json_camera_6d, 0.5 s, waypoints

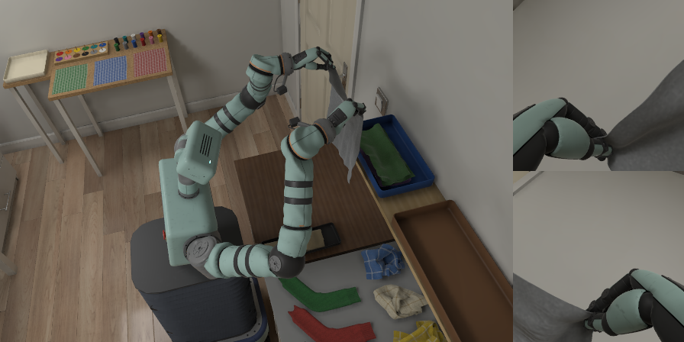R 262 -158 1087, 66 -15 73, 50 -65 -58, 0, tips 12 35 105, 19 40 105, 3 38 106. L 215 -302 1224, 86 25 45, -50 65 58, 0, tips 13 -37 105, 18 -43 106, 4 -37 104. Base. Camera 2262, -9 -64 -76
{"right": {"position": [0.262, -0.158, 1.087], "rotation": [-0.560, -0.747, 0.358, 0.496, -0.648, -0.578], "gripper": 0.000, "thumb": [0.012, 0.035, 0.105], "index": [0.019, 0.040, 0.105], "middle": [0.003, 0.038, 0.106]}, "left": {"position": [0.215, -0.302, 1.224], "rotation": [0.151, 0.717, -0.680, -0.496, 0.650, 0.575], "gripper": 0.000, "thumb": [0.013, -0.037, 0.105], "index": [0.018, -0.043, 0.106], "middle": [0.004, -0.037, 0.104]}, "base": [0.000, 0.000, 0.000]}

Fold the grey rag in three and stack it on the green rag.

{"right": {"position": [0.262, -0.158, 1.087], "rotation": [-0.560, -0.747, 0.358, 0.496, -0.648, -0.578], "gripper": 0.000, "thumb": [0.015, 0.058, 0.094], "index": [0.015, 0.025, 0.097], "middle": [0.004, 0.031, 0.101]}, "left": {"position": [0.215, -0.302, 1.224], "rotation": [0.151, 0.717, -0.680, -0.495, 0.651, 0.576], "gripper": 0.000, "thumb": [0.015, -0.061, 0.095], "index": [0.016, -0.025, 0.097], "middle": [0.004, -0.033, 0.101]}, "base": [0.000, 0.000, 0.000]}
